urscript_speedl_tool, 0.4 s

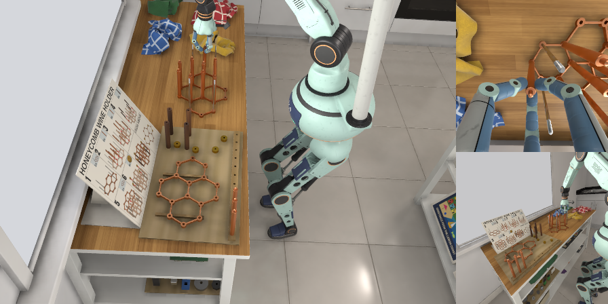R -41 1053 1518, 0 100 0, -50 0 -87, 13, tips 0 -16 146, 11 7 146, -11 7 146. Base. Camera 1189, 4 75 66, 100 -6 0

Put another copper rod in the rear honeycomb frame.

speedl(in_tool([0.015, 0.017, -0.091, 0.00, 0.00, 0.00]), a=5)
rq_move(183)
set_thumb([0.000, -0.028, 0.003])
set_index([0.027, 0.016, 0.003])
set_middle([-0.029, 0.018, 0.001])
set_base([0.000, 0.000, 0.000])
